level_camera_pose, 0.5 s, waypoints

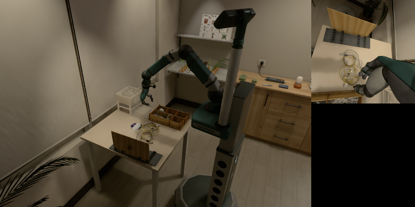R -47 849 1468, 50 82 27, -77 56 -30, 26, tips 15 26 124, 23 67 125, 7 67 125. Base. Camera 1151, 0 51 86, 100 0 0
R488712617550582527423556470026t500500500i500500500m500500500 B500500500

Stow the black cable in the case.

R484747618549586483420552530026
